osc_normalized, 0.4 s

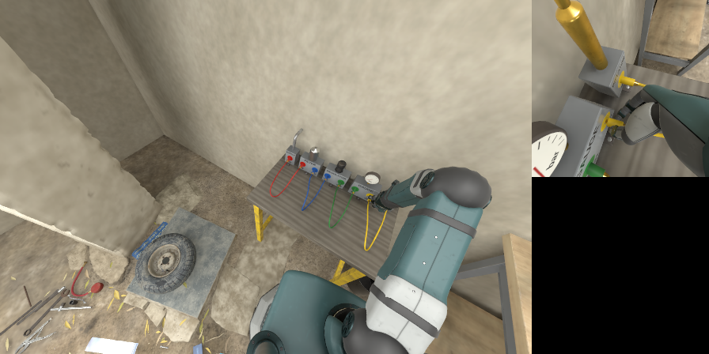R 678 -64 54, 61 48 -63, -10 -74 -66, 2, tips 15 36 123, 17 60 126, 7 45 62. Base. Camera 6 206 856, 55 28 -79, 45 -89 0

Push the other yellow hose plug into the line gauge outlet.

[-0.013, -0.004, -0.009, 0.000, 0.000, 0.000, 1.00, -0.023, -0.092, 0.046, -0.021, 0.095, 0.053, 0.000, 0.000, 0.000, 0.000, 0.000, 0.000]
